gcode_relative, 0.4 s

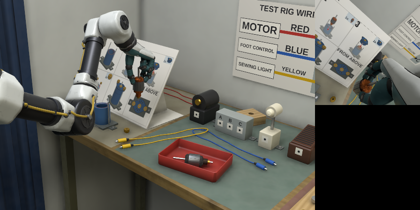R 591 -436 1056, 0 0 -100, 74 -67 0, 29, tips 15 23 124, 24 67 126, 6 68 126, -10 42 56, -22 42 51. Base. Camera -664 -590 1477, 92 7 -38, 8 -100 2

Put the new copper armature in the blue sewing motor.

G91 G1 X35.8 Y91.0 Z1.7 A0.4 B-0.2 C2.2 S14.8
